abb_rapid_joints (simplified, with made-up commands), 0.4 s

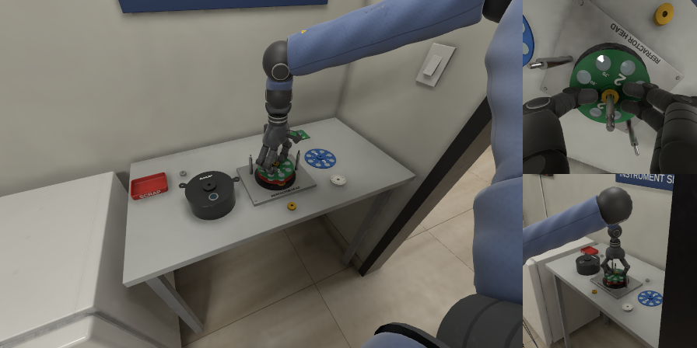R joints 121 37 -125 115 -67 16 35, 698 -212 67, -1 -1 -100, -62 78 0, 36, tips 0 -30 159, 15 29 160, -15 28 160. Torso joints 588. Base. Head -13 43. Camera 138 -25 569, 71 -17 -68, -23 -97 0
MoveAbsJ [121.1,37.1,-124.5,114.8,-67.3,16.3,34.8], v10, fine, tool0;
g_MoveTo 35.6;
Set_thumb [0.0,-29.8,158.7];
Set_index [15.2,28.5,159.8];
Set_middle [-15.2,28.2,160.0];
Set_torso [588.1];
Set_base [0.0,0.0,0.0];
Set_head [-13.5,42.5];

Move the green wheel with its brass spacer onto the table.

MoveAbsJ [120.7,37.3,-124.4,114.9,-67.3,15.8,34.7], v10, fine, tool0;
g_MoveTo 30.7;
Set_thumb [0.0,-25.7,158.5];
Set_index [15.2,24.4,159.7];
Set_middle [-15.2,24.0,159.6];
